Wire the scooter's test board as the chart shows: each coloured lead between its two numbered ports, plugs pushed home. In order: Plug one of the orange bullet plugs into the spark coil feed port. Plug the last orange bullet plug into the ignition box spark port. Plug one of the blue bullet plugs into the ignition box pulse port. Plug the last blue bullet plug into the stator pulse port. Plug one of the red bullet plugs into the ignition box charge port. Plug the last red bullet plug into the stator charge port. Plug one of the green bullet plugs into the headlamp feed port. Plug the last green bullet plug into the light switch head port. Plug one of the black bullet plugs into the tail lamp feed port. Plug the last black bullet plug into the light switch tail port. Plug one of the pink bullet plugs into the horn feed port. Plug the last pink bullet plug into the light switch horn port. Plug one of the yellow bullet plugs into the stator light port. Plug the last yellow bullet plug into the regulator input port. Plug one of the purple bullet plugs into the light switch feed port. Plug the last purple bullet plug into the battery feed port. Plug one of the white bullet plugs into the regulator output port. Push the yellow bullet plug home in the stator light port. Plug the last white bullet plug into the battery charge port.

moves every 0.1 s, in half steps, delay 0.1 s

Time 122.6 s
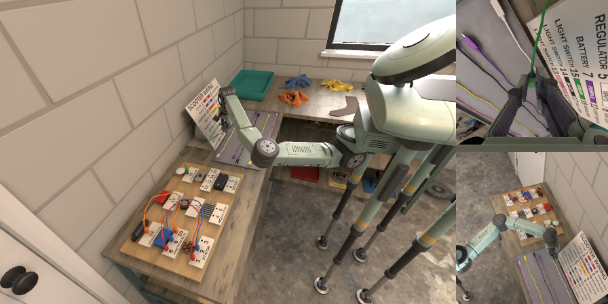C540 R490665506490597524443475579012e528632410

R490448444497524531500
R492452443497524531500
R491452441498524530500
R491454441498526530500
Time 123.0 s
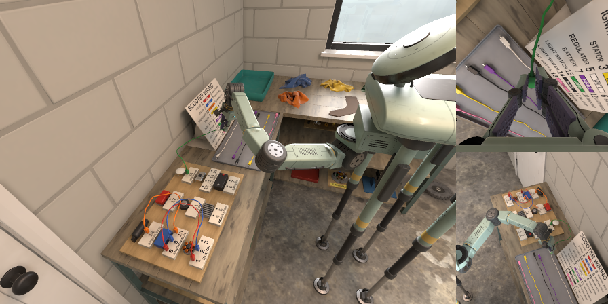C540 R488655495472593525465466587012e533627396

R490458440497524531500
R489462436497524531500
R489466431497524531500
R489472431498524530500
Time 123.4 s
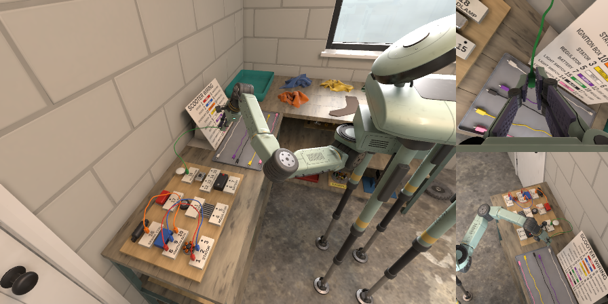C540 R486646482457585530489462592012e539627382

R491478429498524530500
R490484427498524530500
R489488425497524531500
R489496423497524531500
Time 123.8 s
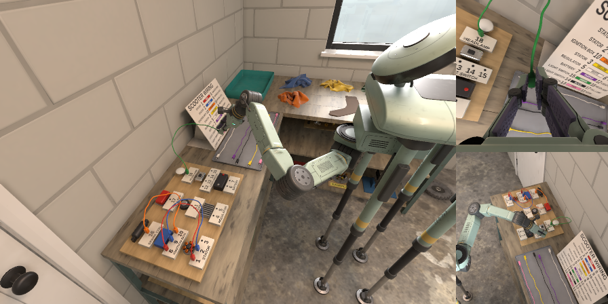C540 R484642467445575537513464592012e549635365

R487502426498524530500
R487512426499524532500
R490522427499524532500
R493534434498524530500
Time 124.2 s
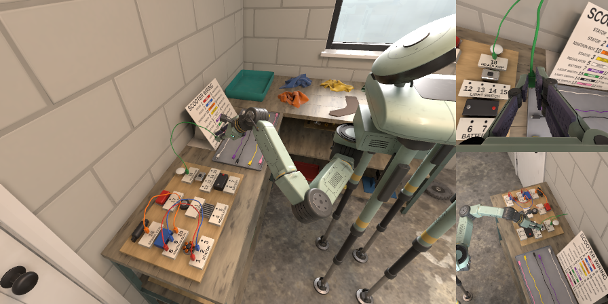C540 R482642451436562546536471588012e562650352

R491546441497524531500
R491560454497524531500
R494570468498524530500
R496578482498524530500
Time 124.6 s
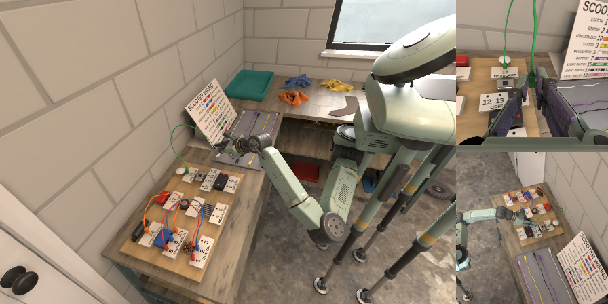C540 R481651441433550555554481582012e572665348

R496578495498522529500
R490578508498516524500
R481574518497512516500
R474560527499506509500
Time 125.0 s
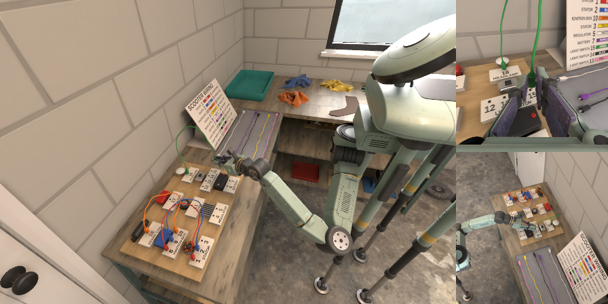C540 R479669440433535566569496572012e583689351

R471542530499502503500
R476524526
R483510517
R492502507500500500500
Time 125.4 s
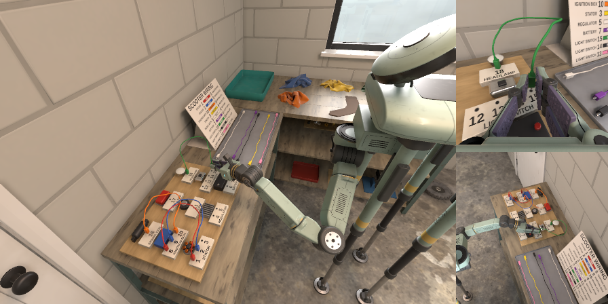C540 R473676446434535567570498571012e579692355

hold
hold
R500500500
hold
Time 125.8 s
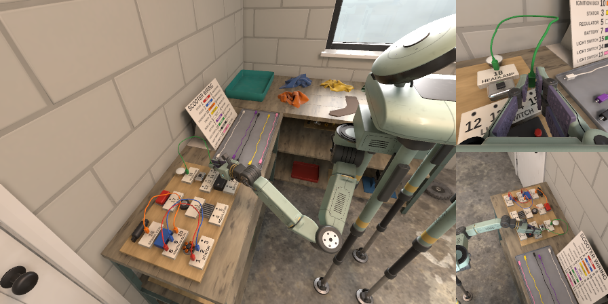C540 R473677446434535567571498571012e579692355

hold
hold
hold
hold
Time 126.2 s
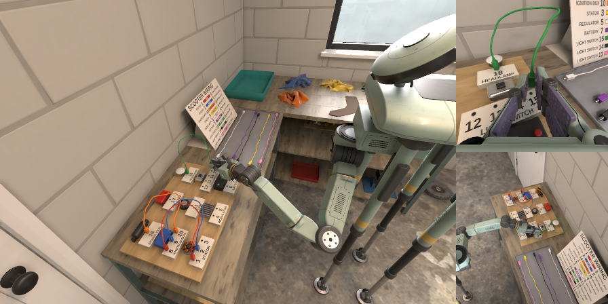C540 R473677446434535567571498571012e579692355

hold
hold
hold
hold
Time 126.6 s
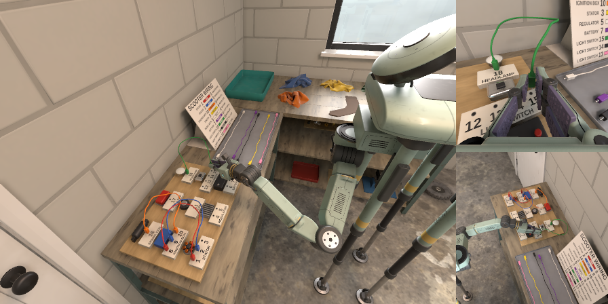C540 R473677446434535567571498571012e579692355

hold
hold
hold
R500508500501500502500
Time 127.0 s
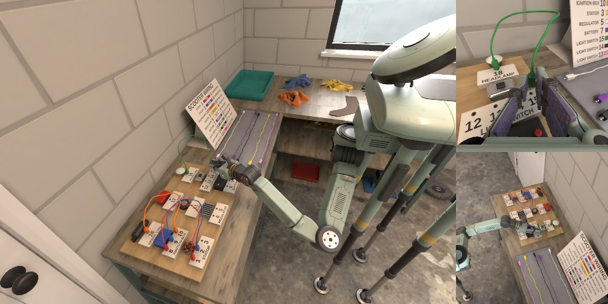C540 R473677446434535567571498571012e579692355

R501516497500500504500
R501522497
R500522500
R500524500
